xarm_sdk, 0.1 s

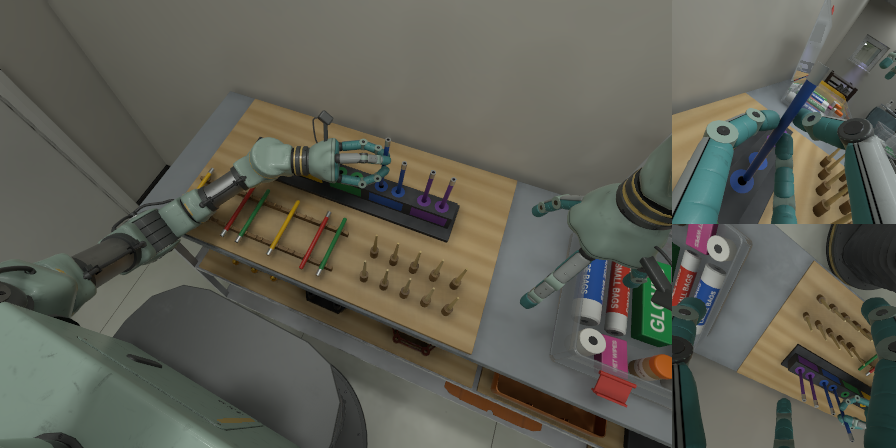R 460 -349 1092, 0 0 -100, -13 99 0, 142, tips 0 -82 147, 71 41 147, -71 41 147. L 601 -27 963, 42 -91 0, -45 -21 87, 16, tips 0 17 147, 12 -7 147, -15 -8 147. Base. Camera 161 -168 1565, 40 24 -89, 45 -89 -4
right.set_servo_cartesian([460.0, -348.6, 1091.8, 179.9, 0.0, -172.7])
right.set_gripper_position(850)
right.move_thumb(0.0, -81.8, 146.7)
right.move_index(70.7, 40.8, 146.7)
right.move_middle(-70.7, 40.8, 146.7)
left.set_servo_cartesian([600.8, -26.8, 963.4, 90.2, -29.8, 24.6])
left.set_gripper_position(96)
left.move_thumb(0.0, 17.5, 147.0)
left.move_index(11.7, -6.5, 146.9)
left.move_middle(-14.9, -8.4, 146.7)
base.move(0.0, 0.0, 0.0)

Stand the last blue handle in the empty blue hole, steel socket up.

right.set_servo_cartesian([460.1, -348.4, 1091.9, 179.9, 0.0, -172.7])
left.set_servo_cartesian([601.9, -26.7, 960.9, 89.5, -30.1, 24.9])
left.set_gripper_position(6)
left.move_thumb(0.0, 17.0, 146.5)
left.move_index(5.5, -3.1, 143.8)
left.move_middle(-12.5, -8.8, 145.9)
base.move(0.1, -0.1, 0.0)
